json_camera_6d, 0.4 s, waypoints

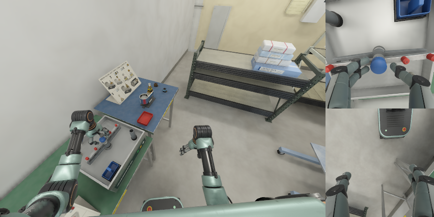R 190 274 708, 0 68 74, -100 5 -5, 126, tips 0 -75 146, 12 74 147, -12 74 147. L -401 201 729, -1 67 74, -56 61 -56, 46, tips 0 32 145, 12 -31 147, -12 -31 147. Base. Camera 1661, 0 -68 -74
{"right": {"position": [0.190, 0.274, 0.708], "rotation": [0.068, 0.734, -0.676, -0.998, 0.050, -0.046], "gripper": 0.126, "thumb": [0.000, -0.075, 0.146], "index": [0.012, 0.074, 0.147], "middle": [-0.012, 0.074, 0.147]}, "left": {"position": [-0.401, 0.201, 0.729], "rotation": [0.831, 0.414, -0.372, -0.556, 0.611, -0.563], "gripper": 0.046, "thumb": [0.000, 0.032, 0.145], "index": [0.012, -0.031, 0.147], "middle": [-0.012, -0.031, 0.147]}, "base": [0.000, 0.000, 0.000]}

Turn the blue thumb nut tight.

{"right": {"position": [0.190, 0.274, 0.709], "rotation": [0.068, 0.734, -0.676, -0.998, 0.050, -0.046], "gripper": 0.126, "thumb": [0.000, -0.075, 0.146], "index": [0.012, 0.074, 0.147], "middle": [-0.012, 0.074, 0.147]}, "left": {"position": [-0.400, 0.201, 0.729], "rotation": [0.959, -0.205, 0.194, 0.282, 0.707, -0.648], "gripper": 0.047, "thumb": [0.000, 0.032, 0.145], "index": [0.012, -0.031, 0.147], "middle": [-0.012, -0.032, 0.147]}, "base": [0.000, 0.000, 0.000]}
